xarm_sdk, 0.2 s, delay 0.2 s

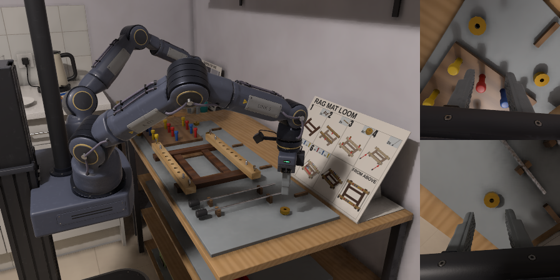R 557 -402 108, 0 0 -100, 63 78 0, 40. L 577 388 109, -1 0 -100, 55 -84 0, 40. Base. Camera -19 -1185 645, 37 85 -38, 92 -40 -1
right.set_servo_cartesian([557.2, -402.2, 107.5, 179.8, 0.2, 141.2])
right.set_gripper_position(307)
left.set_servo_cartesian([576.8, 388.3, 108.9, -179.9, 0.4, 33.3])
left.set_gripper_position(307)
base.move(0.0, 0.0, 0.0)

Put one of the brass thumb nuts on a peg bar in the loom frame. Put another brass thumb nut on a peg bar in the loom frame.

right.set_servo_cartesian([557.1, -402.3, 107.5, 179.8, 0.1, 141.2])
left.set_servo_cartesian([610.2, 441.8, 107.2, -179.9, -0.2, 49.4])
